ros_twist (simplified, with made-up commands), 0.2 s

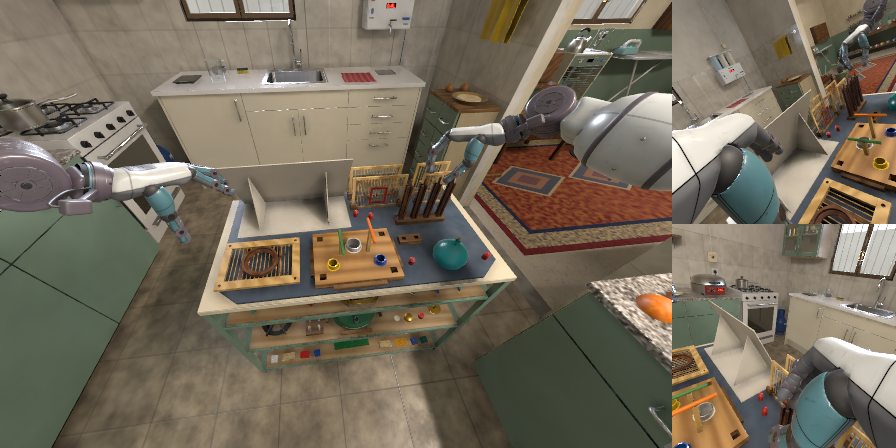R 683 -445 269, -9 44 -89, 88 45 13, 33, tips 21 31 153, 30 85 155, 5 85 155. L 646 181 280, 8 -29 -95, -72 65 -25, 119, tips 21 14 152, 30 -130 154, 6 -130 154. Base. Head -14 46. Camera 209 -19 629, 68 -16 -72, -24 -97 0

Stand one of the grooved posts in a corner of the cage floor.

right_twist: {linear: {x: 0.055, y: -0.203, z: 0.006}, angular: {x: 0.25, y: 0.18, z: -0.60}}
right_gripper: {position: 0.033}
right_thumb: {thumb_x: 0.000, thumb_y: 0.000, thumb_z: 0.000}
right_index: {index_x: 0.000, index_y: 0.000, index_z: 0.000}
right_middle: {middle_x: 0.000, middle_y: 0.000, middle_z: 0.000}
left_twist: {linear: {x: 0.000, y: 0.000, z: 0.000}, angular: {x: 0.00, y: 0.00, z: 0.00}}
left_gripper: {position: 0.119}
left_thumb: {thumb_x: 0.000, thumb_y: 0.000, thumb_z: 0.000}
left_index: {index_x: 0.000, index_y: 0.000, index_z: 0.000}
left_middle: {middle_x: 0.000, middle_y: 0.000, middle_z: 0.000}
cmd_vel: {linear: {x: 0.000, y: 0.000}, angular: {z: 0.00}}
head: {pan: 0.00, tilt: 0.00}
